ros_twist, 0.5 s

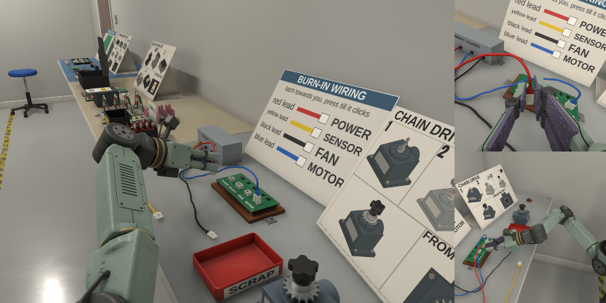R 760 277 954, 84 37 -41, 49 -84 25, 12. Camera 578 -444 1296, 28 88 -39, 95 -30 0

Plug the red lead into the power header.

twist: {linear: {x: 0.087, y: 0.049, z: -0.037}, angular: {x: 0.60, y: -0.41, z: -0.51}}
gripper: {position: 0.000}
